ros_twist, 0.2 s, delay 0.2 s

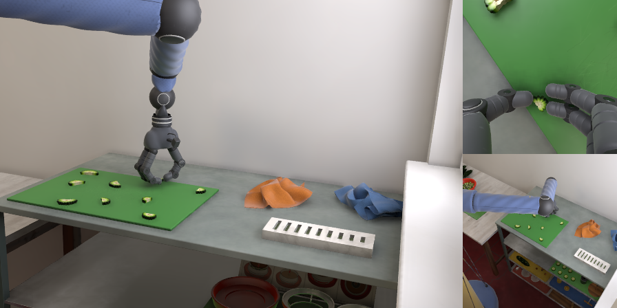R 293 -927 15, 1 0 -100, -12 99 0, 19, tips 0 -22 158, 15 18 159, -15 21 160. Base. Camera -1106 -301 515, 82 -51 -26, -52 -85 5

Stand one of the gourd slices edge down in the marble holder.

twist: {linear: {x: 0.000, y: 0.001, z: 0.003}, angular: {x: 0.00, y: 0.00, z: 0.00}}
gripper: {position: 0.015}
thumb: {thumb_x: 0.000, thumb_y: 0.000, thumb_z: 0.000}
index: {index_x: 0.000, index_y: 0.000, index_z: 0.000}
middle: {middle_x: 0.000, middle_y: 0.000, middle_z: 0.000}
cmd_vel: {linear: {x: 0.000, y: 0.000}, angular: {z: 0.00}}
